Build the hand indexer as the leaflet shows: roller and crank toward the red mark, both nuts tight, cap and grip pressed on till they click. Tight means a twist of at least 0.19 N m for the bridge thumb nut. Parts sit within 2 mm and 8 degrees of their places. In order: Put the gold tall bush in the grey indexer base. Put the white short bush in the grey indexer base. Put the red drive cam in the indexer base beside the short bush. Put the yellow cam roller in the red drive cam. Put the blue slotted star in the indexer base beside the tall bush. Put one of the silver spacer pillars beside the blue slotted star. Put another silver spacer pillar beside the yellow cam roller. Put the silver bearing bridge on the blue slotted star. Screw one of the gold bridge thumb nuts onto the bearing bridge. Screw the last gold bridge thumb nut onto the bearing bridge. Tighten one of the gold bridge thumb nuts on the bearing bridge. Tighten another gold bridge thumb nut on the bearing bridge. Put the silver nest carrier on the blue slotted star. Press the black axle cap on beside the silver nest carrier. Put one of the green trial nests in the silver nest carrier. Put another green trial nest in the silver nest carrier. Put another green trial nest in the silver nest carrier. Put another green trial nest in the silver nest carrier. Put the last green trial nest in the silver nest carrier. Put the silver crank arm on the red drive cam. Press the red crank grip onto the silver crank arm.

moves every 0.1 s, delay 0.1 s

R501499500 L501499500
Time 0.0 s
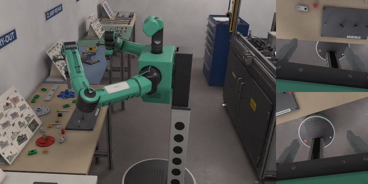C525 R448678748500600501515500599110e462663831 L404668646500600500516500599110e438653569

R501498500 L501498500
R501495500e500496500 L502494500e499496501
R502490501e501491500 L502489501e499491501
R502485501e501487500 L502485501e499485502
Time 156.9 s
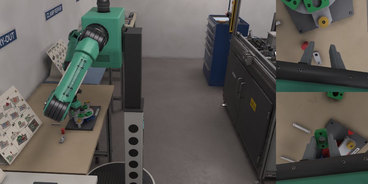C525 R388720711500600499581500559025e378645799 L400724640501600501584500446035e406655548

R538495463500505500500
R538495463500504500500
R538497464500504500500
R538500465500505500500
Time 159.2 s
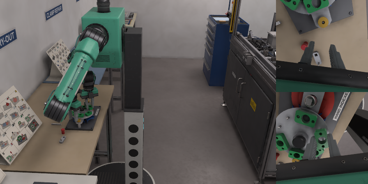C525 R419725679500600499589501546025e383670766 L400724640501600501584500446035e406655548

R501506501
R501503501
hold
hold
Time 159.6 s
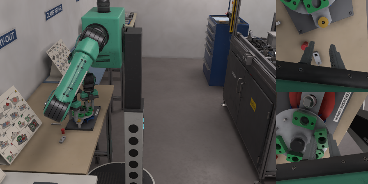C525 R419728679500600499589501546025e384671766 L400724640501600501584500446035e406655548

R501501501
R501502501
R501502501
R501501501500500500510
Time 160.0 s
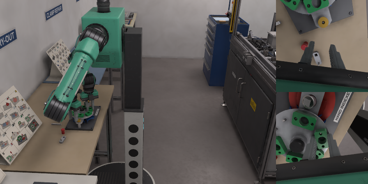C525 R419729679500600499589501546025e384671766 L400724640501600501584500446035e406655548

hold
hold
hold
R501497501 L500500499
R501487501 L495501492500495501500
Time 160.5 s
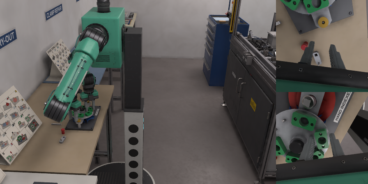C525 R419729679500600499589500546035e384671766 L400724640501600501584500446035e406655548

R500477502500499500500 L490503484500490501500
R497475507500496500500 L486505477500486500500
R493480513500493500503 L484506474500484500500
R487488521500488501500 L484507473500484500500
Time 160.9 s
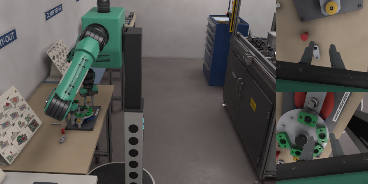C525 R418720681500600499587501550035e382669767 L394726632500600501592500460035e409650543

R483495527500485500500 L484509474499484500500
R481500530500483500500 L486512478499486500500
R481503530500482500500 L489515483500489500500
R482505529500482500500 L494517489500493500500
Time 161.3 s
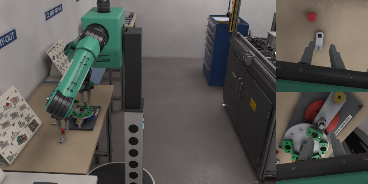C525 R410718693500600499572501569038e375658777 L387731621501600501598500482035e413644538

R483506530501482500500 L497518494500497501500
R483507530501483500500 L500511499500499501500
R483508530500483500500
R484508530500483500500 L501499501
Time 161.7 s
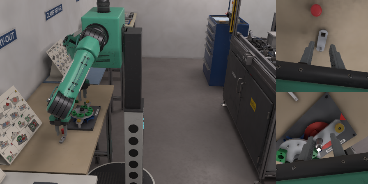C525 R402722705500600500551500586038e373647790 L386737619500600501599500487035e414645538

R484509530500482500500
R484509530500482500500
R484509530500483500500e500474519
R483509530500482500500e504478520
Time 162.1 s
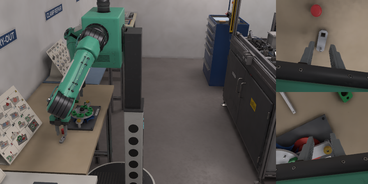C525 R394726720500600500523500597038e373633802 L386737619500600501599500487035e414645538

R483509530500482500500e512486524 Le496498500
R484510530500483500500e516490524
R485511529500483500500e517493522
R486514528500483500500e517497518
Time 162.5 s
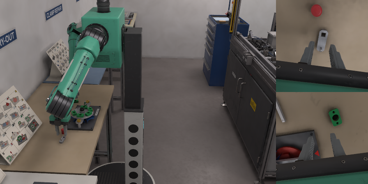C525 R386731733500600499496501600038e379628812 L386737619500600501599500487035e413644537

R487516524500486501500e517502515
R491519517500490501500e511506507
R495519510500494500500
R498511504
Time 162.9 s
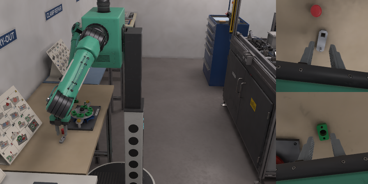C525 R382738740500600499481501598038e384629816 L386737619500600501599500487035e413644538

hold
hold
hold
hold
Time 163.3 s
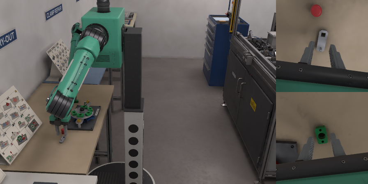C525 R382740740500600499480501598038e384630816 L386737619500600501599500487035e413644538

R501507500
R501514499
R501513499
R501508500
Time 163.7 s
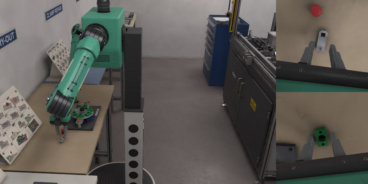C525 R382744740500600499480501598038e384632815 L386737619500600501599500487035e413644538

R501504500
hold
hold
R501499500500500501462
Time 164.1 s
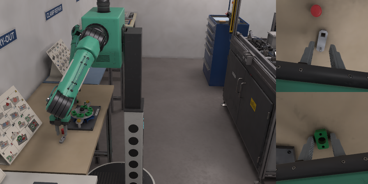C525 R382746740500600499480501598038e384633814 L386737619500600501599500487035e413644538

hold
hold
hold
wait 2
R502484498500499500500
